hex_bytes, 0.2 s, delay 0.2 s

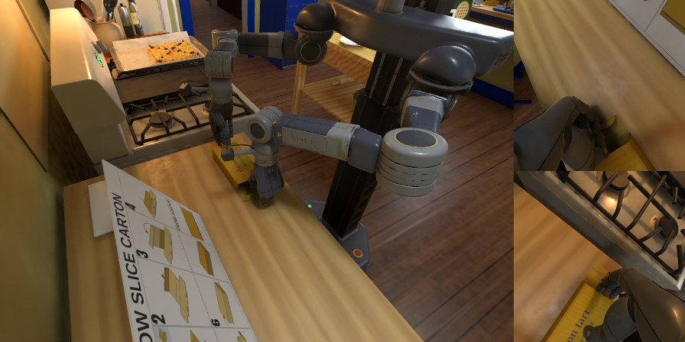R -94 530 679, 28 81 -51, -39 58 72, 59, tips 15 9 124, 21 83 126, 4 83 125, -12 85 122, -27 87 109. L 4 586 522, -28 84 46, -42 -54 73, 0, tips 18 -38 106, 19 -52 107, 6 -43 74, -10 -40 66, -22 -39 60. Base. Camera 1499, 1 69 72, 100 -2 0

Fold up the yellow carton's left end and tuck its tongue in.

7FC7FB80180080080064B80080080080082E8008018288018008008008008008007FF8B36E4800800800FE78008008008077E5802800800800800800800800800800800800800
